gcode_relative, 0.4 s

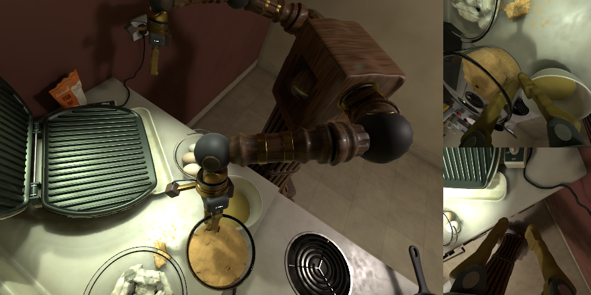R 662 -111 1059, 17 26 -95, 0 -97 -26, 34. L 549 443 1051, -4 37 -93, 12 -92 -37, 5. Camera 647 575 1595, -25 -51 -82, -97 19 18

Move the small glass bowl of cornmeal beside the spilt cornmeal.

T2 G91 G1 X0.0 Y-6.1 Z3.8 A0.0 B0.1 C-0.8 S0.4
